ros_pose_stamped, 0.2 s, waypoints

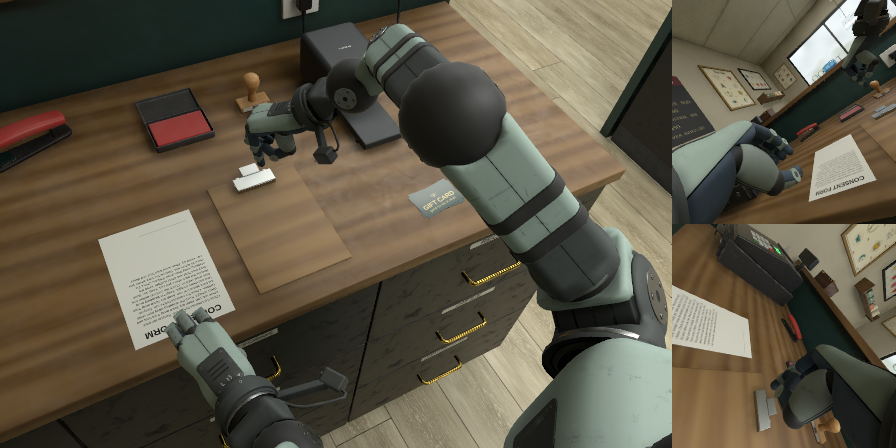R 543 -370 1006, 14 5 -99, 99 3 15, 0, tips 18 37 68, 15 40 105, 5 37 62, -8 34 55. L 492 -76 1018, 44 -48 -76, -74 28 -61, 19, tips 13 -27 103, 18 -56 104, 3 -60 105, -10 -61 102. Camera 296 184 1641, 13 -60 -79, -95 -30 6
right_pose: {position: {x: 0.5431, y: -0.3704, z: 1.0065}, orientation: {x: 0.693, y: 0.717, z: 0.067, w: 0.036}}
right_gripper: {position: 0.0000}
right_thumb: {thumb_x: 0.0177, thumb_y: 0.0373, thumb_z: 0.0679}
right_index: {index_x: 0.0149, index_y: 0.0405, index_z: 0.1047}
right_middle: {middle_x: 0.0051, middle_y: 0.0368, middle_z: 0.0624}
right_ring: {ring_x: -0.0083, ring_y: 0.0336, ring_z: 0.0554}
left_pose: {position: {x: 0.4924, y: -0.0762, z: 1.0182}, orientation: {x: -0.493, y: 0.798, z: -0.342, w: 0.066}}
left_gripper: {position: 0.0189}
left_thumb: {thumb_x: 0.0134, thumb_y: -0.0265, thumb_z: 0.1029}
left_index: {index_x: 0.0176, index_y: -0.0560, index_z: 0.1045}
left_middle: {middle_x: 0.0035, middle_y: -0.0600, middle_z: 0.1046}
left_ring: {ring_x: -0.0104, ring_y: -0.0615, ring_z: 0.1022}

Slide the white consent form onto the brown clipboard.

right_pose: {position: {x: 0.5675, y: -0.3603, z: 0.9967}, orientation: {x: 0.690, y: 0.718, z: 0.074, w: 0.042}}
right_thumb: {thumb_x: 0.0176, thumb_y: 0.0372, thumb_z: 0.0678}
right_index: {index_x: 0.0149, index_y: 0.0402, index_z: 0.1051}
right_middle: {middle_x: 0.0051, middle_y: 0.0368, middle_z: 0.0623}
right_ring: {ring_x: -0.0083, ring_y: 0.0336, ring_z: 0.0551}
left_pose: {position: {x: 0.4934, y: -0.0758, z: 1.0038}, orientation: {x: -0.461, y: 0.798, z: -0.382, w: 0.073}}
left_gripper: {position: 0.0293}
left_thumb: {thumb_x: 0.0124, thumb_y: -0.0178, thumb_z: 0.1042}
left_index: {index_x: 0.0176, index_y: -0.0598, index_z: 0.1052}
left_middle: {middle_x: 0.0035, middle_y: -0.0599, middle_z: 0.1045}
left_ring: {ring_x: -0.0105, ring_y: -0.0620, ring_z: 0.1022}
